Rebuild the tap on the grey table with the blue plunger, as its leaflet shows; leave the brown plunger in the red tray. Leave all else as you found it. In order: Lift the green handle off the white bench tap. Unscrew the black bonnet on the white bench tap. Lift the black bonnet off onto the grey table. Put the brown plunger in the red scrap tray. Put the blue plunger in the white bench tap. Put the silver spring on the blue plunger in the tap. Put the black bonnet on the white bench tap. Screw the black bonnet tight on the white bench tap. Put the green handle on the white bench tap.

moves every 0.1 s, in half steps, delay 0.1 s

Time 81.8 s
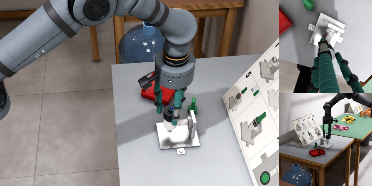C546 R519708432500600500598500480052e474602412

R500500500498394500500
R500500500500394500500
R500500500500396500500
R500500500500402500484
R500500500500434500500
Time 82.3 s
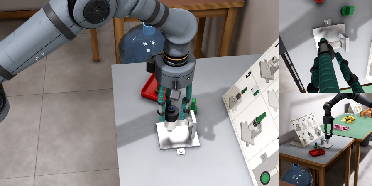C546 R519708432500600500570500571052e473603411

R500500498500470500500
R500500500
R500500502500508500500
R500500502500548500500
R500500502500588500492
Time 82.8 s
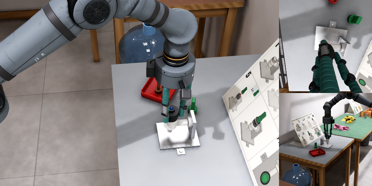C546 R519708432500600500559500581041e473603411

R502500500500606500500
R502500500500610500500
R502500500500610500500
R500500500500608500500
R500500500500610500500
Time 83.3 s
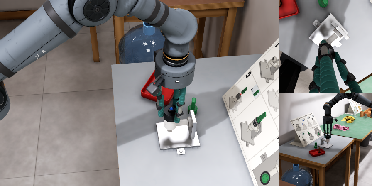C546 R519708432500600500600500495041e474602412

R500500500500610500500
R500500500500610500500
R500500500500610500500e500502500
R500500500500610500500
R500500500500610500500
